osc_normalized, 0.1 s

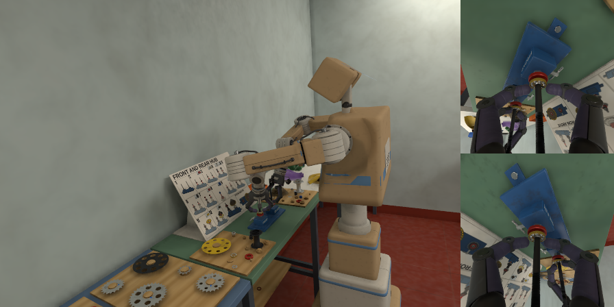R 405 -53 871, 22 38 -90, -86 50 0, 22, tips 0 -20 130, 0 18 131. L 405 69 870, 22 -38 -90, 87 50 0, 22, tips 0 21 130, 0 -18 131. Base. Camera -199 1174 1426, 54 -81 -20, -84 -53 -11

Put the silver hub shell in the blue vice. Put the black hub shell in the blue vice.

[0.000, 0.000, 0.000, 0.000, 0.000, 0.000, 0.44, 0.000, 0.000, 0.000, 0.000, 0.010, 0.000, 0.000, 0.000, 0.000, 0.000, 0.000, 0.000, 0.45, 0.000, 0.000, 0.000, 0.000, -0.010, 0.000, 0.000, 0.000, 0.000]
